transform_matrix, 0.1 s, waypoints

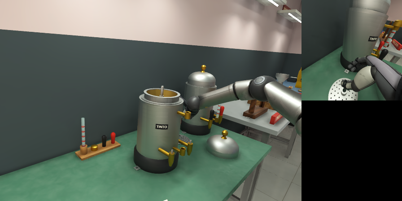R 558 -594 137, 58 -17 -80, -28 -96 0, 36, tips 13 15 104, 20 64 105, 6 64 105, -9 34 55. Base. Camera 279 382 525, 43 -86 -29, -88 -46 7
matrix: 0.764 -0.280 0.582 0.558 -0.223 -0.960 -0.170 -0.594 0.606 0.000 -0.796 0.137; gripper: 0.036; thumb: 0.013 0.015 0.104; index: 0.020 0.064 0.105; middle: 0.006 0.064 0.105; ring: -0.009 0.034 0.055
base: 0.000 0.000 0.000

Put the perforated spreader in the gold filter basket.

matrix: 0.769 -0.268 0.580 0.559 -0.212 -0.964 -0.163 -0.592 0.602 0.002 -0.798 0.090; gripper: 0.037; ring: -0.009 0.033 0.055
